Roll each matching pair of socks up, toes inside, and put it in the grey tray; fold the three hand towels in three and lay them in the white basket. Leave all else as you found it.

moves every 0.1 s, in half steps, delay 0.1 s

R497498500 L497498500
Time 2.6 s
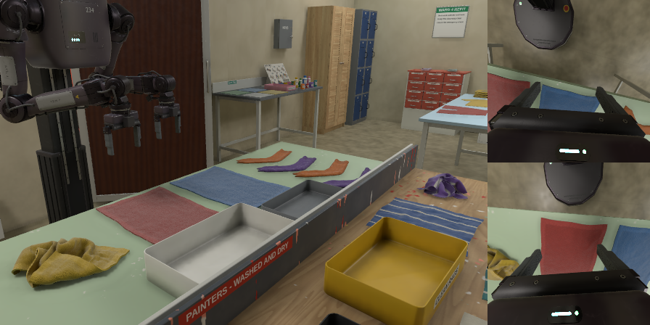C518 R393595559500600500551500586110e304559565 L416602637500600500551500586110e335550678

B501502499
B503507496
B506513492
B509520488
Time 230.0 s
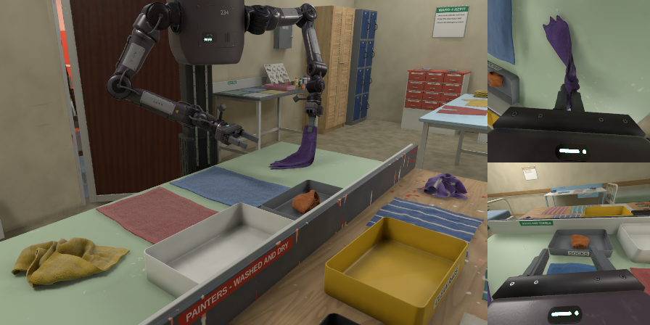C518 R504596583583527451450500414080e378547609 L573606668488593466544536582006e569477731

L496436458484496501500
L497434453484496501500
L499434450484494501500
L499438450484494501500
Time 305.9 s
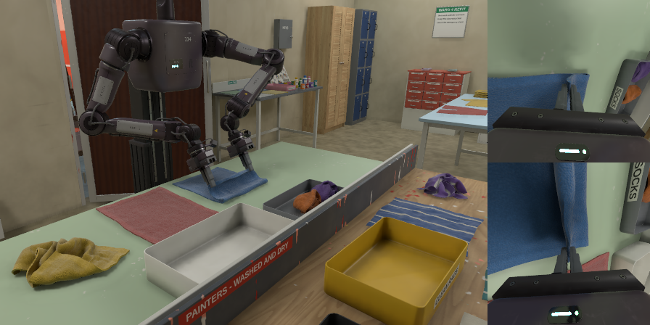C518 R466635570540586468566449446005e356577590 L502636615540586468566449445005e528528675

R486520509495500494500 L487518511495500494500
R491512506496500495500 L493512507496500495500
hold
hold
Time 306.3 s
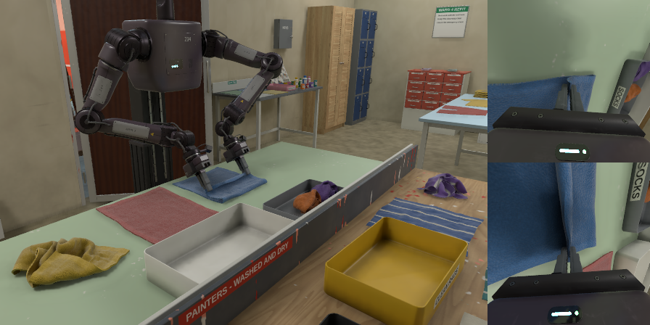C518 R463640572544582464563443448005e353575589 L500640617544582464563443448005e526532673

R499500502 L499498502
hold
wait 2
R500498500 L500500500
R502498501
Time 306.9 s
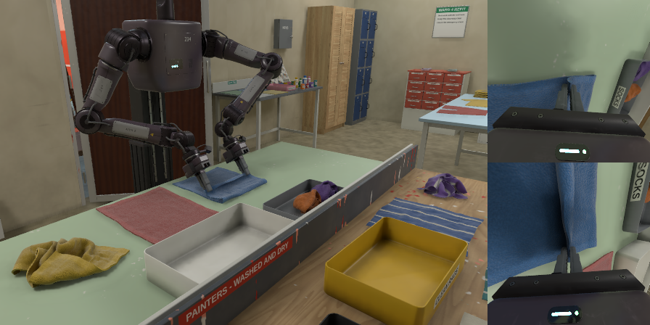C518 R463640573544582464563443448005e353575589 L500640617545582464563443448005e526532672

hold
R499500502
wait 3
R499498502500500500540 L498500499500500500540
R499498502500500500540 L500500500500500500540
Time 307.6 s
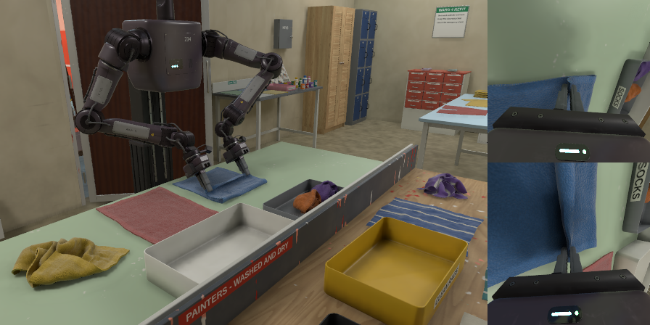C518 R463640573544582464563443448005e353575589 L500640617545582464563443448005e526532672

R499498502498500499540 L499498502498500499540
R499498502498500499540 L499498502498500499540
R499500502500500500540 L497498500500500500534
R500500500500500500531
